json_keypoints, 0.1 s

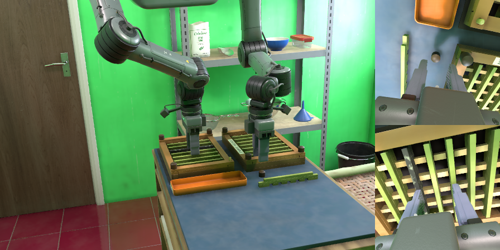R 138 6 61, 0 0 -100, 100 -1 0, 50. L 314 179 83, 0 0 -100, -100 0 0, 35. Base. Camera 1414 -254 594, -93 18 -33, 21 98 -5
{"right": {"points": [138.4, 6.3, 180.8, 103.5, 6.4, 60.8, 173.3, 6.0, 60.8]}, "left": {"points": [313.7, 179.5, 203.3, 286.7, 179.2, 83.2, 341.7, 179.1, 83.4]}, "base": [0.0, 0.0, 0.000]}

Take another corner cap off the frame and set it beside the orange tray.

{"right": {"points": [138.4, 6.4, 171.8, 103.5, 6.3, 51.9, 173.3, 5.8, 51.8]}, "left": {"points": [291.1, 176.3, 233.3, 263.6, 176.4, 113.3, 318.6, 176.4, 113.3]}, "base": [0.1, 0.0, 0.000]}
